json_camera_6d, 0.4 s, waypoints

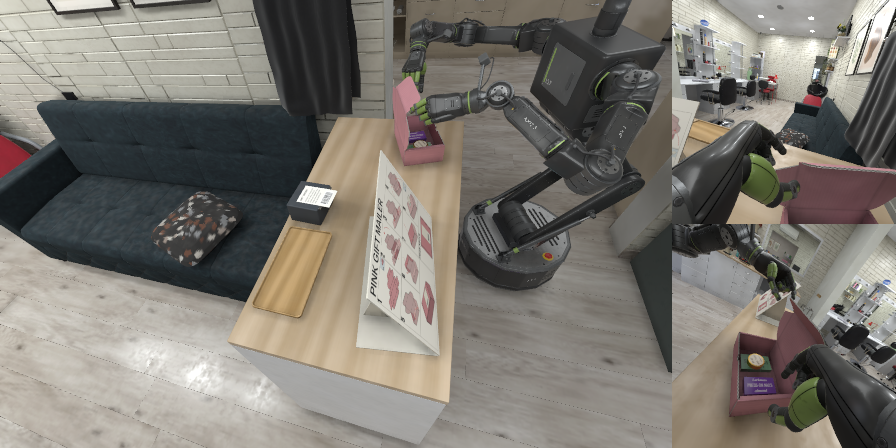R 318 -509 1182, 17 84 51, -48 52 -70, 26, tips 15 19 124, 15 75 125, 6 44 74, -10 40 66, -21 39 60. L 263 -351 954, -36 -7 93, 93 -14 35, 26, tips 15 -19 125, 15 -75 126, 6 -43 74, -10 -40 66, -21 -39 59. Base. Camera 761, -13 -64 -75
{"right": {"position": [0.318, -0.509, 1.182], "rotation": [0.859, 0.121, -0.497, -0.481, 0.521, -0.705], "gripper": 0.026, "thumb": [0.015, 0.019, 0.124], "index": [0.015, 0.075, 0.125], "middle": [0.006, 0.044, 0.074], "ring": [-0.010, 0.040, 0.066], "little": [-0.021, 0.039, 0.060]}, "left": {"position": [0.263, -0.351, 0.954], "rotation": [-0.108, -0.988, -0.112, 0.928, -0.141, 0.346], "gripper": 0.026, "thumb": [0.015, -0.019, 0.125], "index": [0.015, -0.075, 0.126], "middle": [0.006, -0.043, 0.074], "ring": [-0.010, -0.040, 0.066], "little": [-0.021, -0.039, 0.059]}, "base": [0.000, 0.000, 0.000]}

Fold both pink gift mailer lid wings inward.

{"right": {"position": [0.282, -0.541, 1.187], "rotation": [0.532, 0.099, -0.841, -0.826, 0.278, -0.490], "gripper": 0.026, "thumb": [0.015, 0.019, 0.124], "index": [0.015, 0.076, 0.125], "middle": [0.006, 0.043, 0.074], "ring": [-0.010, 0.040, 0.066], "little": [-0.022, 0.039, 0.059]}, "left": {"position": [0.231, -0.270, 0.956], "rotation": [-0.260, -0.902, -0.344, 0.947, -0.308, 0.093], "gripper": 0.026, "thumb": [0.015, -0.019, 0.125], "index": [0.014, -0.075, 0.125], "middle": [0.006, -0.044, 0.074], "ring": [-0.010, -0.040, 0.066], "little": [-0.021, -0.039, 0.059]}, "base": [0.000, 0.000, 0.000]}
